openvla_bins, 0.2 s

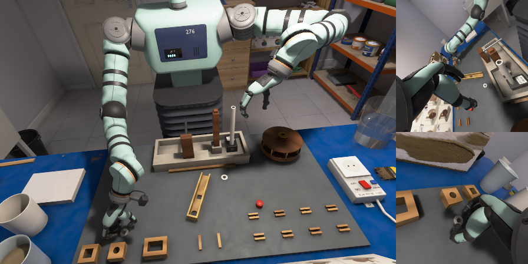R -221 297 641, 25 79 56, -81 49 -32, 20, tips 14 17 90, 14 62 91, 5 37 63. L 168 -67 635, 7 75 66, 92 -31 26, 56, tips 13 -5 105, 18 -74 105, 4 -73 105. Base. Camera 650, -7 -75 -66

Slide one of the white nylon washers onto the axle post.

128 134 133 128 128 128 63 128 128 128 128 128 128 128 128 128 128 128 128 128 128 128 178 128 128 128 128 128 128 128 128 128 128 128 128
